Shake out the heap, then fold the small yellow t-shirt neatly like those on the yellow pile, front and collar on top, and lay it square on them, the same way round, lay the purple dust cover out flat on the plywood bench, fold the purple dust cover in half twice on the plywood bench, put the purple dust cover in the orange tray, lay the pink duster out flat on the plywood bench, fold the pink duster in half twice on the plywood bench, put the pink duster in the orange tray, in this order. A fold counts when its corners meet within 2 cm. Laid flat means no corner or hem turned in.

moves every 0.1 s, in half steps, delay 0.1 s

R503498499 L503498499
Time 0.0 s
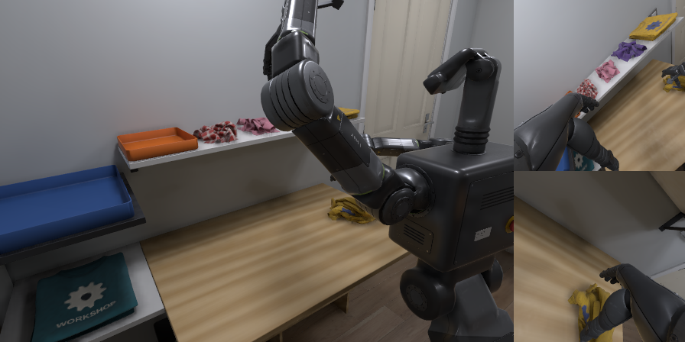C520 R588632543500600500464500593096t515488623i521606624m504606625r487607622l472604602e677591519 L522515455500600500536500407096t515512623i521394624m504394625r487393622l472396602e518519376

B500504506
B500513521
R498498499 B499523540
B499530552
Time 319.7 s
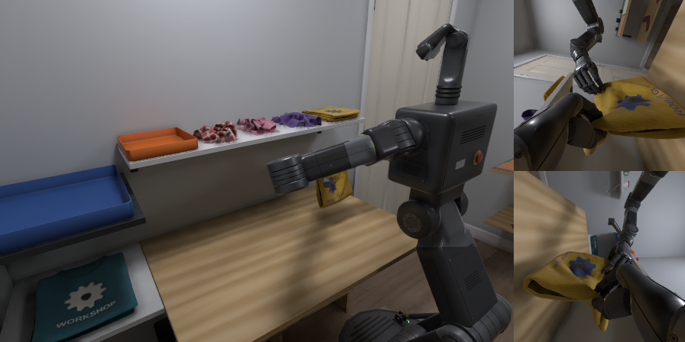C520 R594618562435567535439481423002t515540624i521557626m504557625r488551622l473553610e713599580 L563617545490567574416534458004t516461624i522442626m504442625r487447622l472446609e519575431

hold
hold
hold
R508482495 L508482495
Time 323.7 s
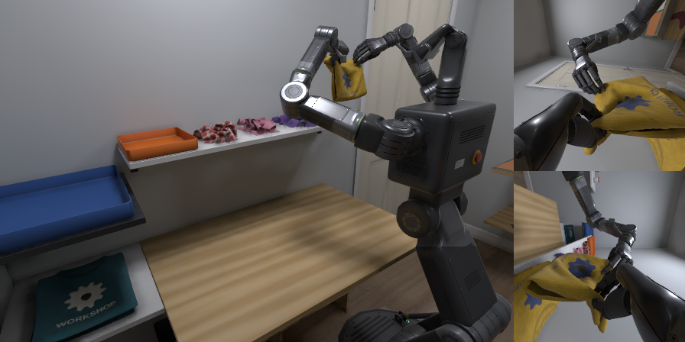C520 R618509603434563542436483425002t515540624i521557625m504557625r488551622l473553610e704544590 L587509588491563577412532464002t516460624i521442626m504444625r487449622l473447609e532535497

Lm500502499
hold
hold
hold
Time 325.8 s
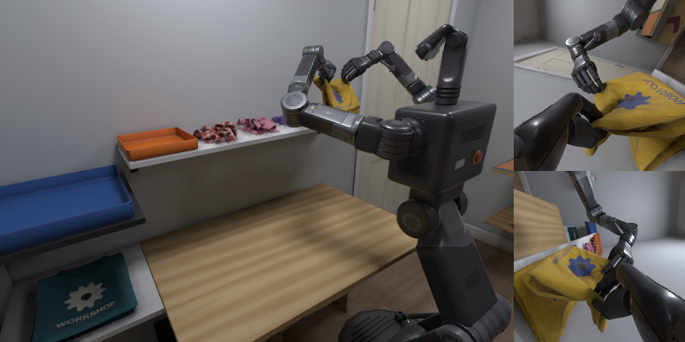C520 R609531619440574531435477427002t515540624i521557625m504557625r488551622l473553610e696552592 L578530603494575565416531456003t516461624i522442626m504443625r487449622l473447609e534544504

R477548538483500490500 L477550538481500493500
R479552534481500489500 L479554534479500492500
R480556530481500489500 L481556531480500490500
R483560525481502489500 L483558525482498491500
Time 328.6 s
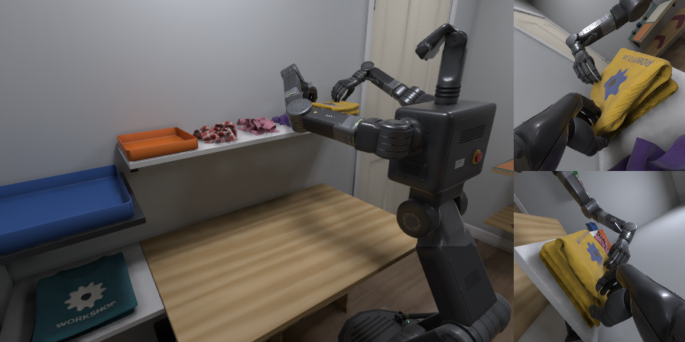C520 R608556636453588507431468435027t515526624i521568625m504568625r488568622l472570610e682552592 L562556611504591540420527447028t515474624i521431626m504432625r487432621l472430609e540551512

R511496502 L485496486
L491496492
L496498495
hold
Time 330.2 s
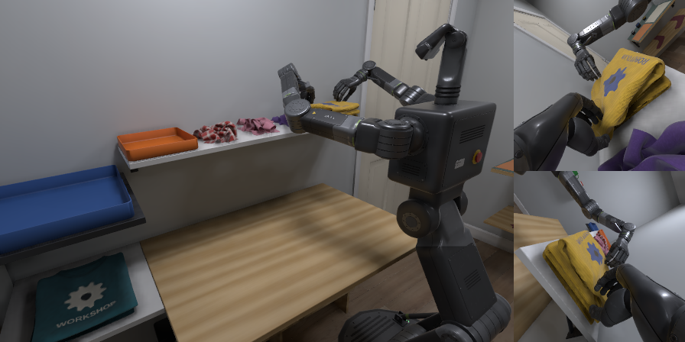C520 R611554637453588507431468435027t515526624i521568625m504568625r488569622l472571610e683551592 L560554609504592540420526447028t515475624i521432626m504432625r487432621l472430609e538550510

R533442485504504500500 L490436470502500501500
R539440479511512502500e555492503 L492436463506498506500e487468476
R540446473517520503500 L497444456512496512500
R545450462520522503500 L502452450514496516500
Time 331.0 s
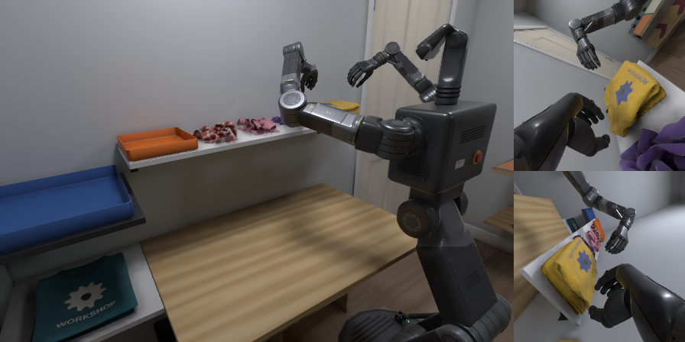C520 R627534628455583532419478446030t515525624i521570625m504570625r488570622l472572610e707550591 L558533593491586550419523446029t515475624i521431626m504431625r487430621l472428609e530542498

R528482461511512502500 L507488458506498509500
R512490480506506501500 L505494477
R504496493
hold
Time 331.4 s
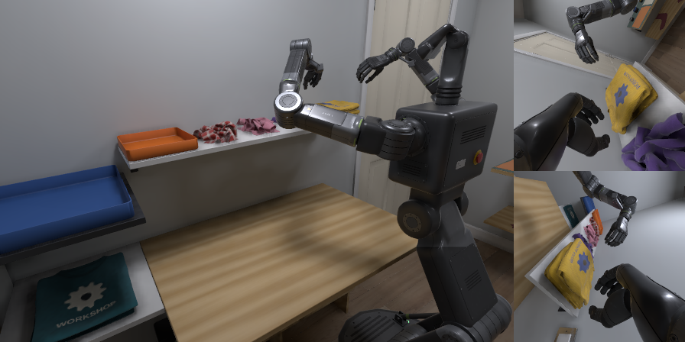C520 R633530620457579544414481452030t515525624i521570625m504570625r488570622l472572610e717552589 L560530585484582555419521446029t515475624i521431626m504431625r487430621l472428609e526542491

hold
hold
hold
hold
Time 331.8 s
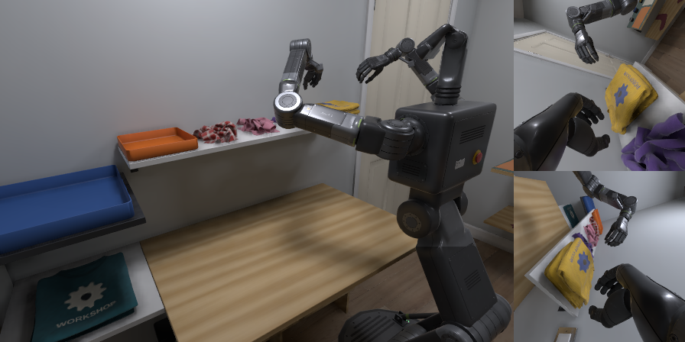C520 R633530621457579544414481452030t515525624i521570625m504570625r488570622l472572610e717552588 L559530585485583554419521446029t515475624i521431626m504431625r487430621l472428609e526542491

L499496495
R501496498
hold
hold
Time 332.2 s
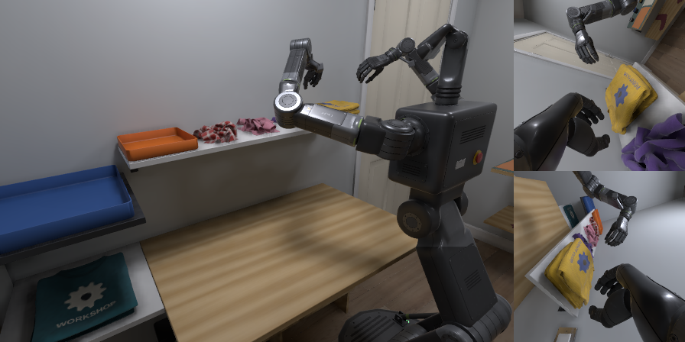C520 R633530620457579544414481452030t515525624i521570625m504570625r488570622l472572610e717552588 L559530585485582554418521446029t515475624i521431626m504431625r487430621l472428609e526542491

L500498496
hold
R492500498498500499500t500505500i500495500m500495500r500495500l500495500
R477502500498500496500e481490505
R457504504496498495500t500505500i500495500r500495500l500495500e464486509
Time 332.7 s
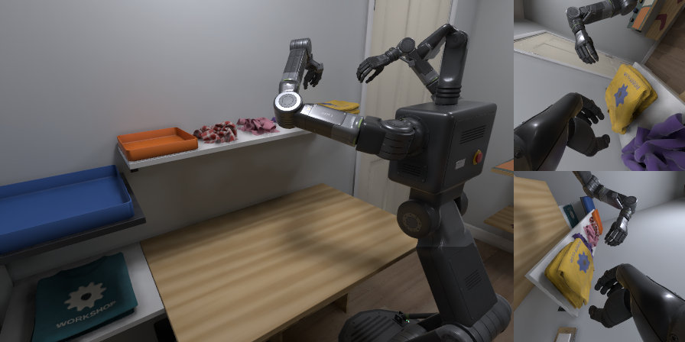C520 R633530620458580543414480452029t515525624i521569625m504569625r488569622l472571610e717552589 L560530585485582554418521446029t515475624i521431626m504431625r487430621l472428609e526542491

R445506506495496492500t500504500i500495500m500495500r500495500l500494500e449484511
R436512508494496491500t500504500i500495500r500495500l500494500e439486512
R436516508494496491500t500504500i500495500m500495500r500495500l500494500e441488508
R438518509495496492500t500504500i500495500m500495500r500495500l500494500e442488507
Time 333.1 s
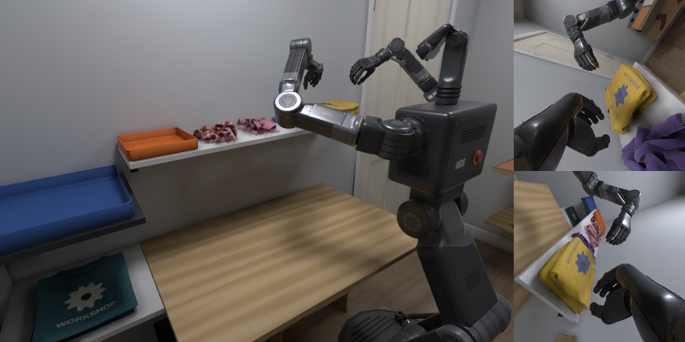C520 R623532622461583539415483451016t515531624i521562625m504562625r488562622l472563610e707549591 L559530585485582554419521446029t515475624i521431626m504431625r487430621l472428609e526542491

R441520508495498492500t500504500i500495500m500495500r500495500l500494500
R441522508494498491500t500504500i500495500m500495500r500495500l500494499
R444524508493496493500t500504500i500494500m500495500r500495500l500495499
R444524511494496491500t500504500i500494500m500495500r500495500
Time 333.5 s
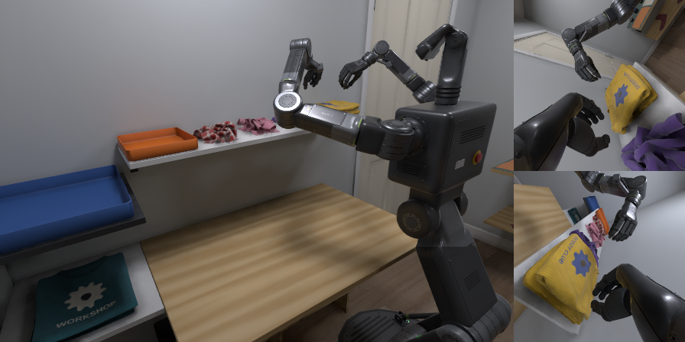C520 R610537625465587534415486450005t515536624i521556626m504556625r487556622l472556610e695546592 L559530585485582554419521446029t515475624i521431626m504431625r487430621l472428609e526542491

R446526512494496491500t500505500m500496500
R444528511494496491500t500505500m500497500
R444532511494496491500t500503499i499497499
R452538510495496492500t501508497i499495498m500497499
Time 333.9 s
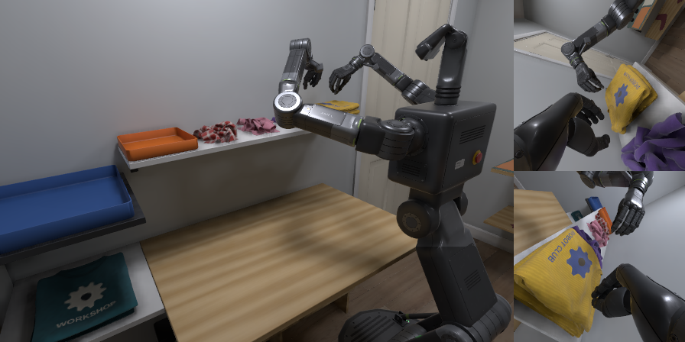C520 R599543627470591528416488448000t515540625i522552626m504551625r487551622l472553609e682544591 L559530585485582554419521446029t515475624i521431626m504431625r487430621l472428609e526542491

R465544507495496492500t501506498i499496498m500498499
R479546504496498495500t501505499i500497499
R491536499
R499524497
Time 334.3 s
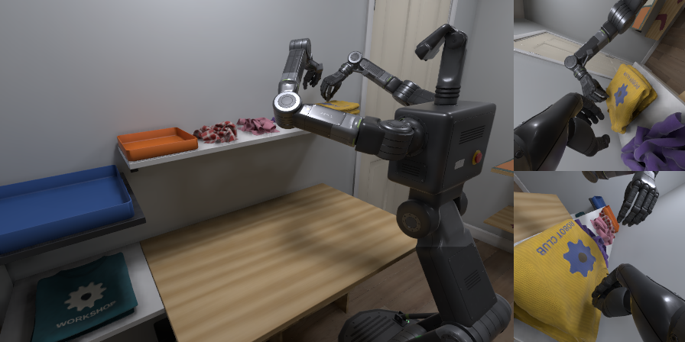C520 R591552629474594524416490446000t515542624i521552626m504550625r487551622l472553609e672545589 L559530585485582554419521446029t515475624i521431626m504431625r487430621l472428609e526542491

Ri499494498r500496500l500498501
R504500498t501510497i499491497m500498499l500496500
Rt502516493i499488495m500496498
Rt502517493i499487495
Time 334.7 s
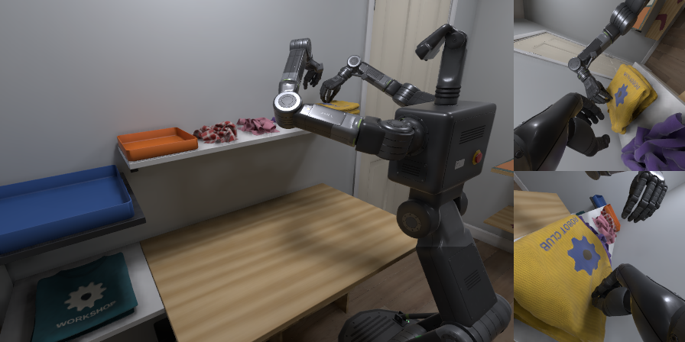C520 R591555629474594524416490446000t515542624i521551626m504550625r487549622l472551609e673547590 L559530585485582554418521446029t515475624i521431626m504431625r487430621l472428609e526542491

hold
Rm501496498
R503498499
R503500499
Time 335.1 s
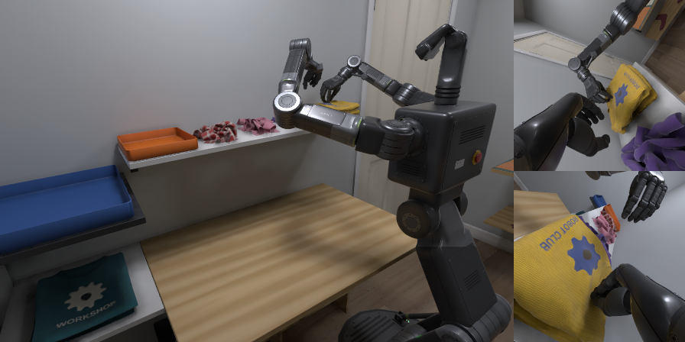C520 R590555629474594524416490446000t514544624i523549625m504549625r487547622l472549609e673548590 L559530585485582554419521446029t515475624i521431626m504431625r487430621l472428609e526542491

hold
hold
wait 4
R504500498
hold
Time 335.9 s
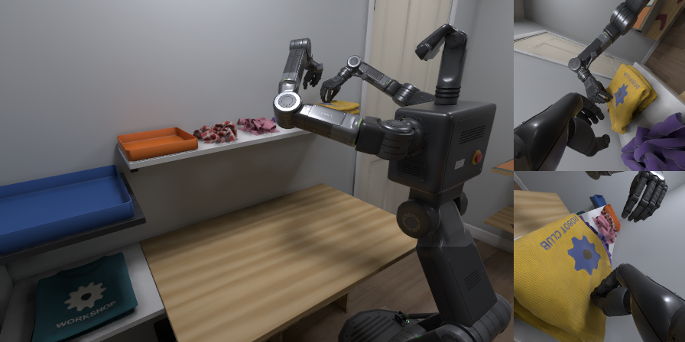C520 R591556629474594524416490446000t514544624i523549625m504549625r487547622l472549609e673548590 L559530585485582554419521446029t515475624i521431626m504431625r487430621l472428609e526542491

R501500498
R501500498
hold
R505500499
R509500501
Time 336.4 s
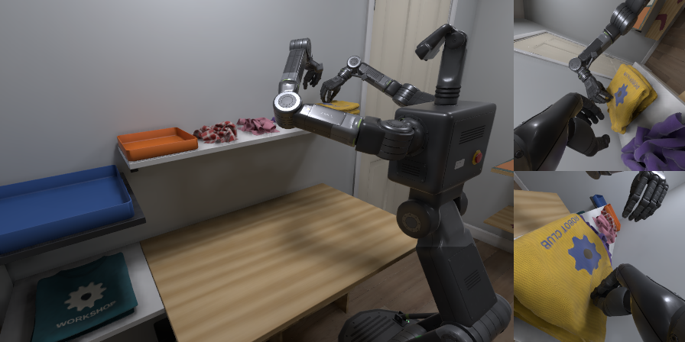C520 R591556629474594524416490446000t514544624i523549625m504549625r487547622l472549609e673548590 L559530585485582554419521446029t515475624i521431626m504431625r487430621l472428609e526542491

R512500503
R512500503
R511500505
R513500506
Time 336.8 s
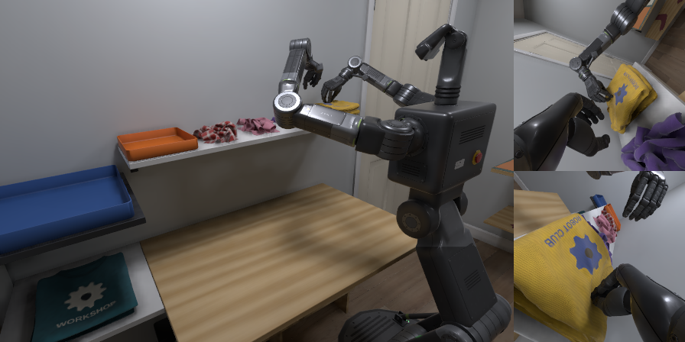C520 R592556630474594524416490446000t514544624i523549625m504549625r487547622l472549609e674548590 L559530585485582554419521446029t515475624i521431626m504431625r487430621l472428609e526542491

R513500506
R514500504
R512500503
R512500503
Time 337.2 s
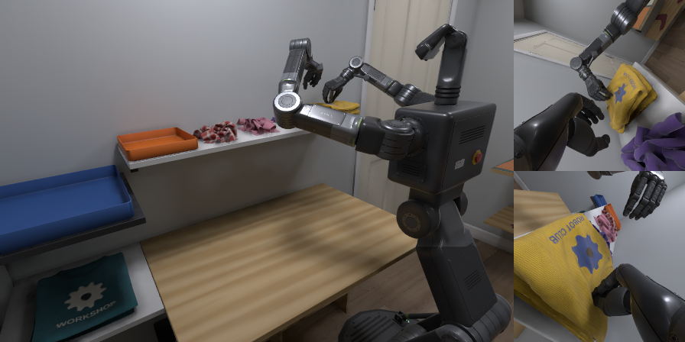C520 R594557632474594524416490446000t514544624i523549625m504549625r487547622l472549609e675549590 L559530585485582554419521446029t515475624i521431626m504431625r487430621l472428609e526542491

R513500506
R513498506
R511498505
hold
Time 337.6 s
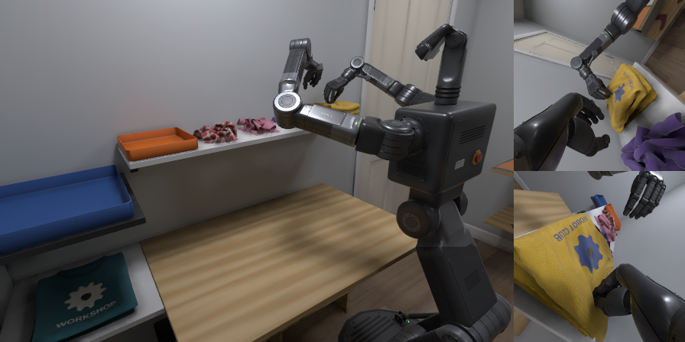C520 R596557633474593524416490446000t514544624i523549625m504549625r487547622l472549609e676549591 L559530585485582554419521446029t515475624i521431626m504431625r487430621l472428609e526542491

hold
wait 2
R502496497
R504482498
R505466499
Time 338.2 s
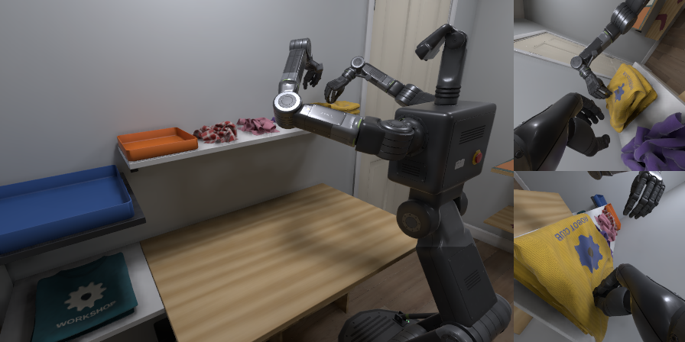C520 R597557633474594524416490446000t514544624i523549625m504549625r487547622l472549609e676549591 L559530585485582554419521446029t515475624i521431626m504431625r487430621l472428609e526542491

R507452497
R510448495502498501500
R518456494505498503500
R529466499507498507500
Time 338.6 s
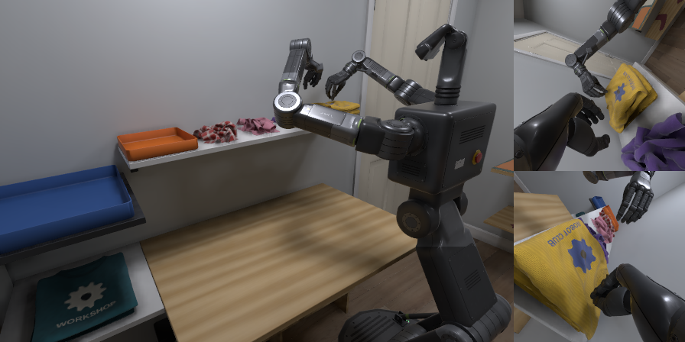C520 R598549633473593524417490446000t514544624i523549625m504549625r487547622l472549609e674543589 L559530585485582554418521446029t515475624i521431626m504431625r487430621l472428609e526542491

R546474505507500507500t501505499i497498499m500499500r500504500l500503500
R559478508507500507500l500504500
R571484510509498508500t501505499i498498499r500503500
R577488512508498510500t502504498i499498499m500500499
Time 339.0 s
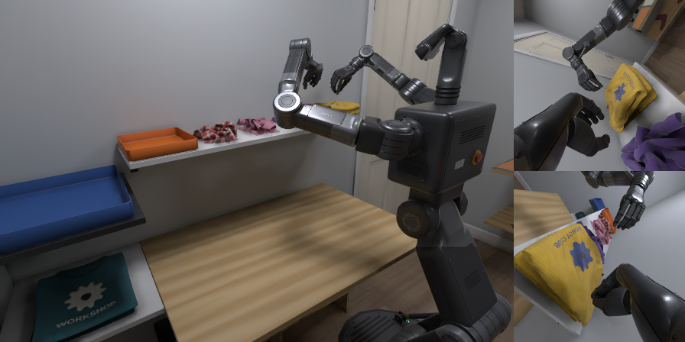C520 R606543634469591529417489445000t514542624i521550625m504550625r488550622l472551609e682543590 L559530585485582555419521446029t515475624i521431626m504431625r487430621l472428609e526542491

R568492511506498506500t502502499i500499500
R551496508504498505500t501501499i500501500e541506502
R527498502t501503499i501500500
Rt501504498i500499499
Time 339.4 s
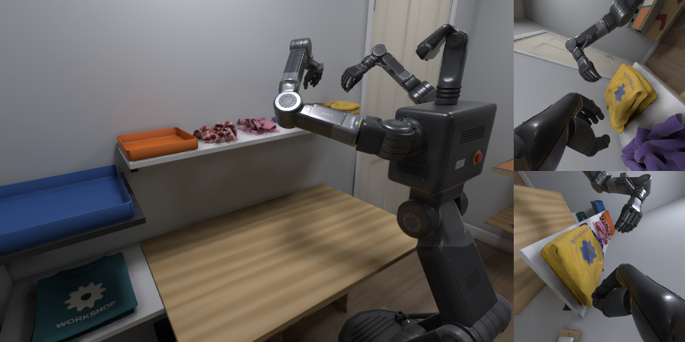C520 R619541637464588532419488443000t514541624i521550626m504550625r487551622l472553609e693547592 L560530585485582554418521446029t515475624i521431626m504431625r487430621l472428609e526542491

hold
Rt501504499
Rt501504499
hold
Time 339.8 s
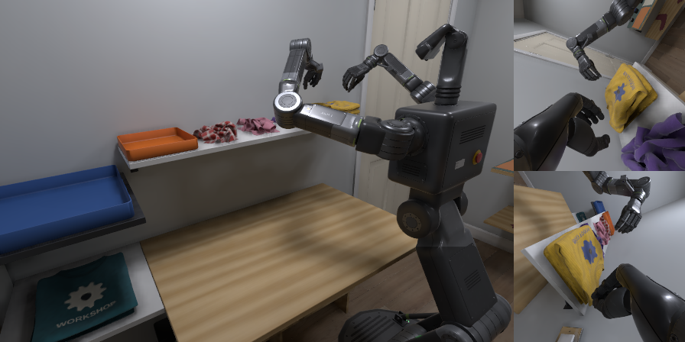C520 R620541638464587532419488443000t514541624i521549625m504550624r487551622l472553609e694546592 L559530585485582554419521446029t515475624i521431626m504431625r487430621l472428609e526542491

R501498498i501501500 L501498498t500497500i500504500m500503500r500502500l500503500
R499502502498500499500 L496504510499504497500t500495500i500506500m500505500r500505500l500505500
R495506504496500500500 L492512525497506493500t500495500i500506500l500505500
R492510509493498500500 L486524543493508489500t500495500i500506500m500505500r500505500l500505500
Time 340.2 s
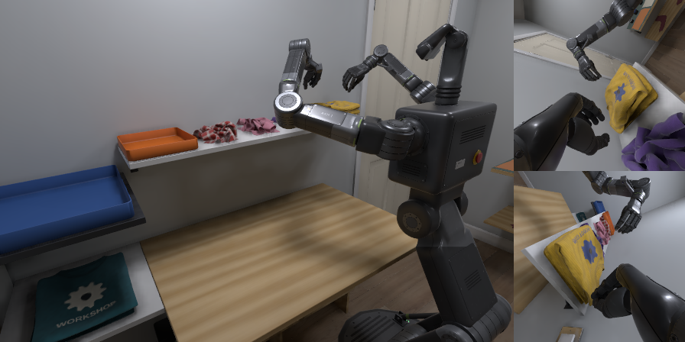C520 R620542638464588532419487443000t514541624i522549625m504550624r487551622l472553609e694546592 L559530586487583554418521447022t515472624i521435626m504434625r487433621l472432609e526542491

R490514513490498501500 L483532551489510487500t500496500i500506500m500505500r500505500l500505500
R489518514490498501500t501503498 L485536552489512487500t500496500i500506500m500505500r500505500l500505500
R488520512490498501500i500502500 L487538548491512485500t500496500i500507500m500505500r500505500l500505500
R489522510490498501500 L488540542491512485500t500496500i500507500m500505500r500505500l500505500
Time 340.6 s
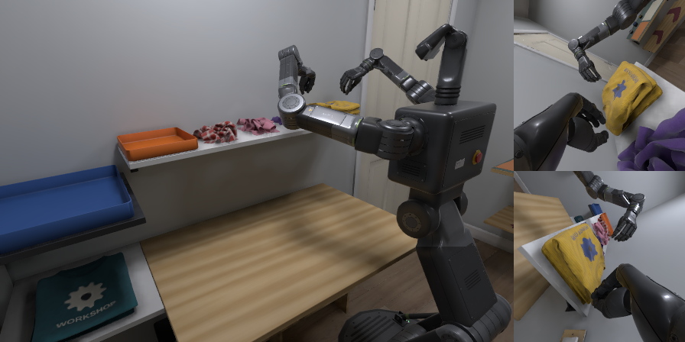C520 R618546641463589525420483443000t514541624i522549625m504550624r487551622l472553609e689546591 L556538597498587549416526452011t515467624i521442626m504440625r487439621l472438609e531545500

R489524507490498501500 L488544539491512485500t500495500i500507499m500505500r500505500l500505500
R488526509490498501500 L490546536491510488500t500495500m500505500r500505500l501505500
R488528509490498501500 L494548534490510489500t500495500m500505500r500505500l501505500
R485528509491498499500 L497550528492508490500t500495500m500504500r500505500
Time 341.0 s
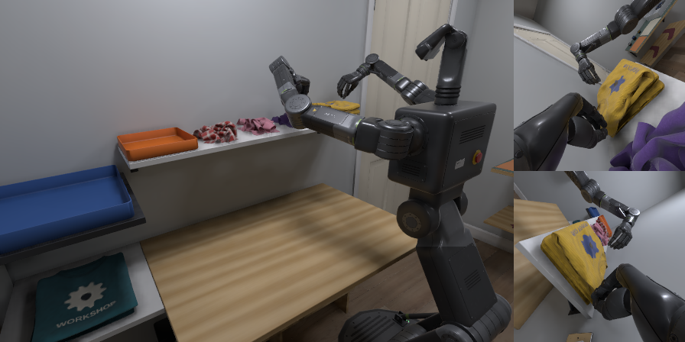C520 R615551644462591517421478443000t514540623i522549625m504550624r487551622l472553609e683545591 L554547605511590542416531456000t515462625i521449625m504446625r487445622l472444609e538547510

R486530508493498500500t500503499 L499552525494506491500t500497499i500501500m500501500
R486526503495498501500e439466477 L498544518494504494500t501492497i500505499m500502499l500501500
R493520496496500500500e440460475 L499532509495502497500t501486495i499508497m500504498
R496508491e457470478 L502514501
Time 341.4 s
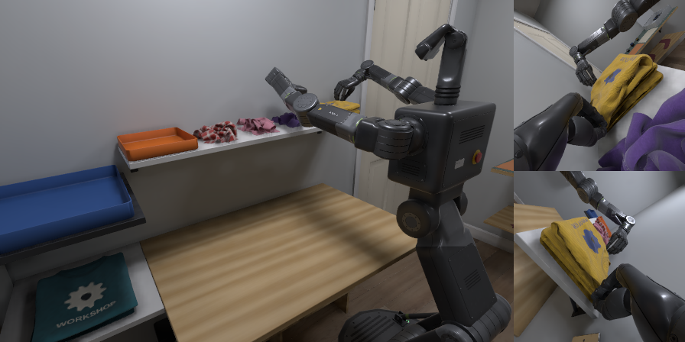C520 R612558646461591512422474443000t513540623i522549625m504550624r487551622l472553609e673541588 L554557611519591537416534459000t515459624i522449626m504449625r487449622l473447609e547547517

Re484490492 Lt501496499i499503499m501500500
Lt501498499
L501498494
Lm500501500
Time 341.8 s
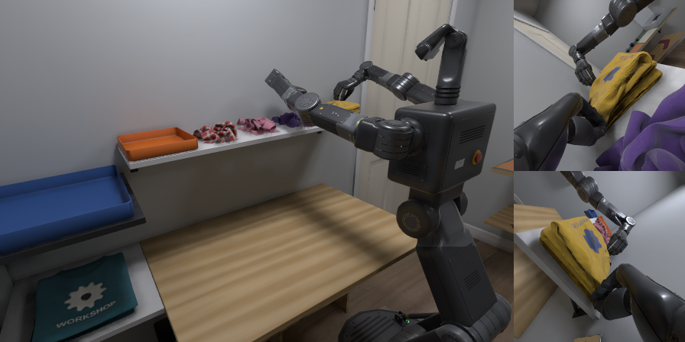C520 R612558645461592511422474443000t513540623i522549625m504550624r487551622l472553609e667536585 L554558611519591536416534458000t515458624i521448626m505450625r487449622l473447609e549546519

hold
Li500503499
hold
R501498491 L501500494
hold
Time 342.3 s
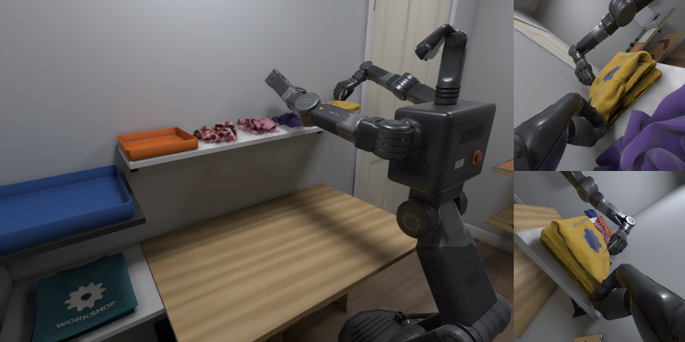C520 R612558646462592511422474443000t513540623i522549625m504550624r487551622l472553609e667536585 L554559611519591536416534458000t515459624i521449626m504450625r487449622l473447609e549547519

R500498493
R500498493i501502500
hold
L503498495
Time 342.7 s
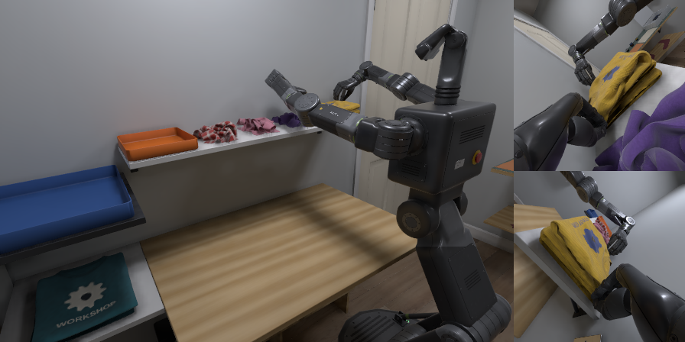C520 R612558645462592511422474443000t513540623i522549625m504550624r487551622l472553609e667536585 L554559611519591536416534458000t515459624i521449626m504450625r487449622l473447609e549547518

R498498492 L505498496
R492498490e519524514 L510498499
R487498487t501504499i500501500m500498500r500498500l500499500e530542523 L515498502
R483500485t502510498i499495498m500497500r500496500l500496500e533546523 L522500506
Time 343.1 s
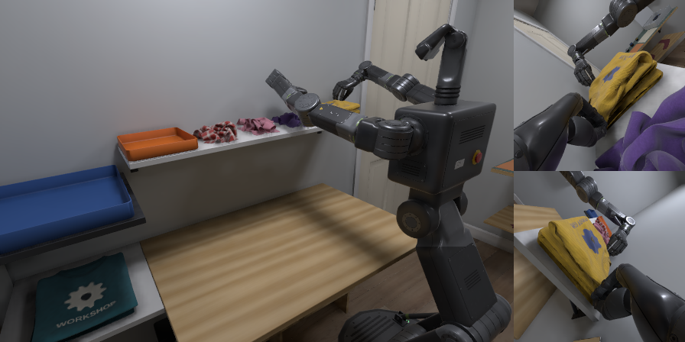C520 R610558645462592511422474443000t513540623i522548625m504550624r487551622l472553609e668537586 L555559611519591536416534458000t515459624i521449626m504450625r487449622l473447609e549547519

R482502480t502516494i499492496m500495498 L527500509t501494498i500505498m500501499r500504500l500504500
R479498478t503518494i498491496 L527498509t502488496i499509497m500503499
R479498480 L522500506t502483494i499511496m500503498
R484498483m501496498 L518498502m500503498
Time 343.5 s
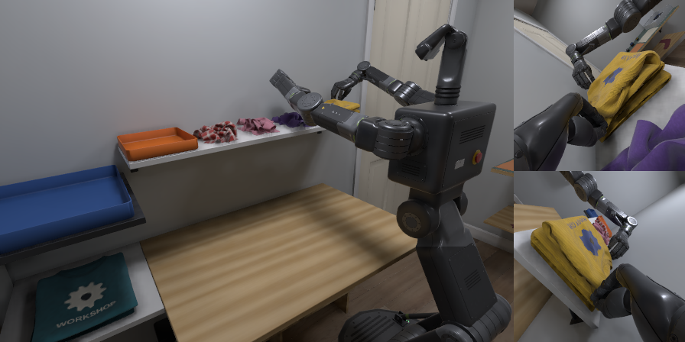C520 R606558642462592512422474444000t513542623i522546624m504548625r487547622l472549609e674546590 L560559614518591536415533458000t515458624i521450626m504451625r487453622l472450609e551547520

R489498487 L510498499
Rt504516494i498490496 Lt503484494i498510496m500504499
L505500496
R502498497
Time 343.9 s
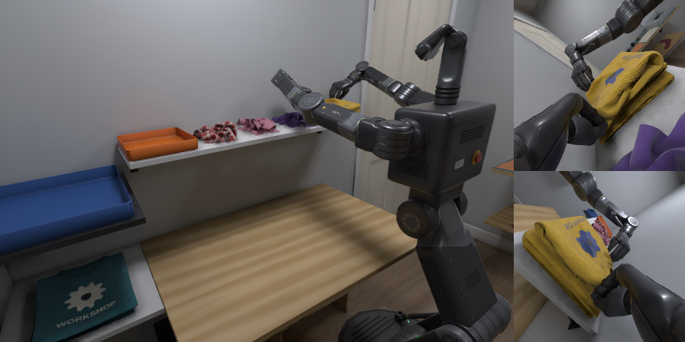C520 R604558641462592512422474443000t513544623i522549625m504549625r487547622l472549609e674547590 L561559615518591536416534458000t514457624i522451625m504451625r487453622l473451609e553546521

Lt503483494i498510496m501504498
hold
Li498511496
R508498498 L495498490m500504498
R516496500 L486496484
